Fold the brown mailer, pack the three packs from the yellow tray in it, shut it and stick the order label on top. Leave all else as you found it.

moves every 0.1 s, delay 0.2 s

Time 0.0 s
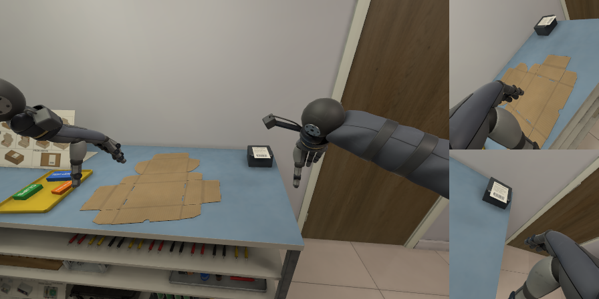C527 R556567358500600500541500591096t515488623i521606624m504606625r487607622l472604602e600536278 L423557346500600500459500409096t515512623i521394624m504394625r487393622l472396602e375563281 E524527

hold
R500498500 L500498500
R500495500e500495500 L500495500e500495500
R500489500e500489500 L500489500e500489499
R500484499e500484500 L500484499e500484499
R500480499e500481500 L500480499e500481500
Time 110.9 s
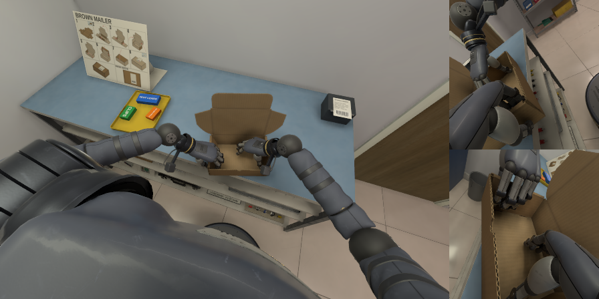C560 R528658337499600502420498559096t515491624i521602625m504603625r488602622l472602603e588611255 L488655327509600500401509508021t515466623i521431625m504431625r488430621l472433609e392593295 E526560

Rt500500501 Lt502487496i499515496m501508498r500501500
Lt502486495
Rm499496502 Lt502485495i500516496r500501500
Lt502484494m500509497r500502500
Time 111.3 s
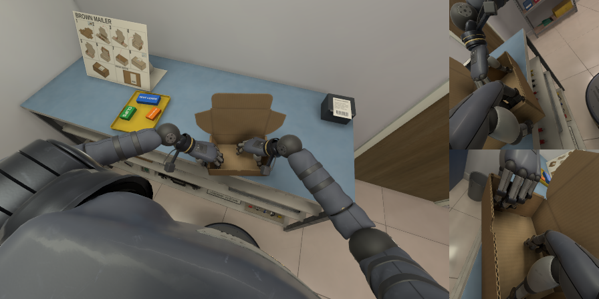C560 R528658337499600502420498559096t515491624i521602625m504603625r488602622l472602603e588611255 L488655327509600500401509508020t515465623i521431625m504431625r488431621l472435609e392592295 E526560

Rt500501500 Lt502483494i500517495
Lt502482493r500502500
L498499501t503481492i499518494r500502500
Lt503480492m500510496
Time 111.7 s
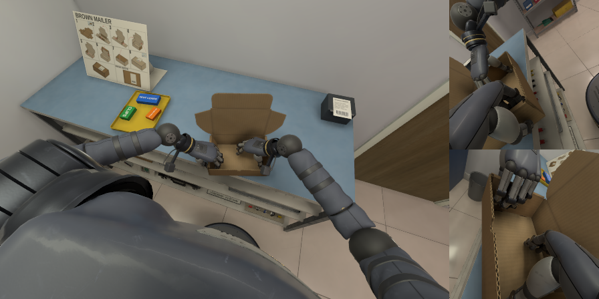C560 R528658337499600502420498559096t515491624i521602625m504603625r488602622l472602603e588611255 L488655327509600500401509507019t515465623i521431626m504432625r488432621l472435609e392592295 E526560

Lt503479491i499519494r500503500
Lt503477491i500520494m501511496r500503499l501501500
hold
Lt504475489i500521493m501511496r500503499
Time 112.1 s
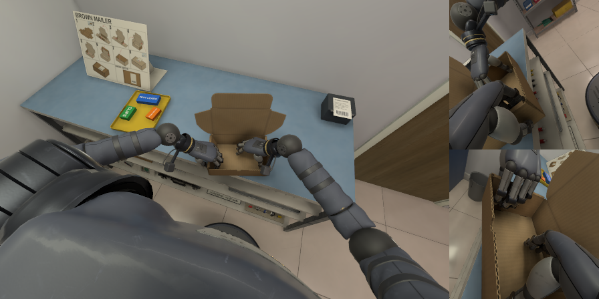C560 R528658337499600502420498559096t515491624i521602625m504603625r488602622l472602603e588611255 L488655327509600500401509508018t515465623i520432625m503432625r488433621l472435609e392592295 E526560

Lt504474488i499520493m500510496l500501500
L501498500
Lt504474488i499517494m500508498r500502500l500502500
L502496501t504475488i499515494l500502500
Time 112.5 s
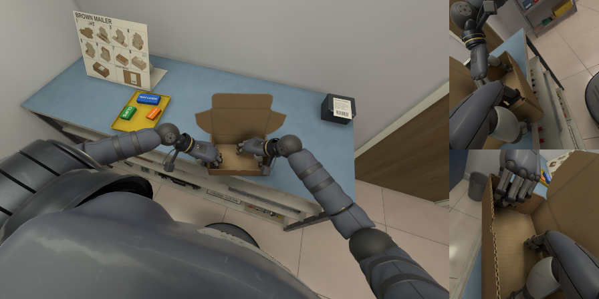C560 R528658337499600502420498559096t515491624i521602625m504602625r488602622l472602603e588611255 L487655327509600499401509508009t515462622i522438624m504438623r488436620l473437609e392592295 E526560

Rt500501500 Lt504473487i499516494m500506499r500502500l500502500
Lt504472486i498518493m500507498r500502500l500502500
Rt500502500 Lt504470485i498519493m500508497r500502500l500502500
Lt504469483i499520491m501509496r500502500l500503500
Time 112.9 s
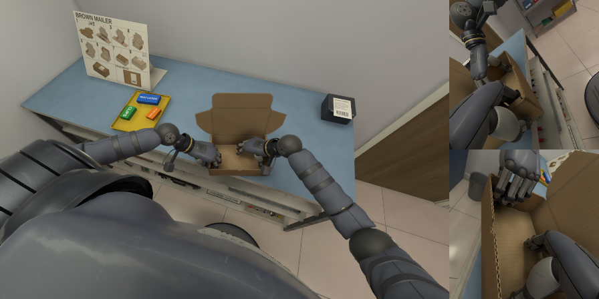C560 R528658337499600502420498559096t515491624i521602625m504601625r488602622l472602603e588611255 L487655327509600499401509508004t516459622i522440624m504441624r488438620l472439609e392592295 E526560

Rt500503501 L502496501500500500500t503477489i500515494m501506497l500501500
Rm499498501 L502493502500500501500t501493497i500504498m500502499r500499500l500499500
Rt500503501 L502487501500500502500t499501500i498499500m499499500r500498500l500497500
Rt500504500m499499501 L502479501t500502500i499497500m499497500r500496500l500496500
Rt500502500 L501474501500500501500t500502499i499496500m500496500r500495500l500495500
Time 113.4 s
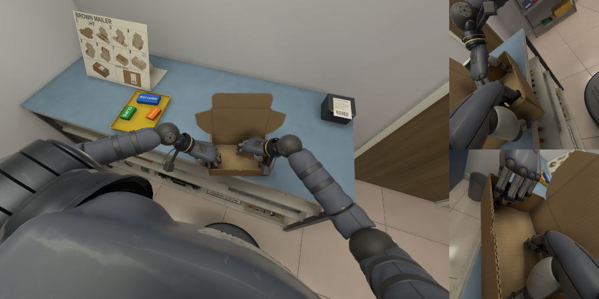C560 R528658337499600502420498559095t515492624i521602625m504601625r488602622l472602603e588611255 L487654327508600499401508508004t516460623i522441625m504441624r488440620l472441609e392592296 E526560

L500474501500500502500t500504499i499495500m500495500r500494500l500494500
Rt501501500 L499476502t499513500i500491500m500491501r500491501l500490500
L496483508500499500500t499515501m500492501r500494501l500491500
L493491514499497499500t500511502i501495501r500496501
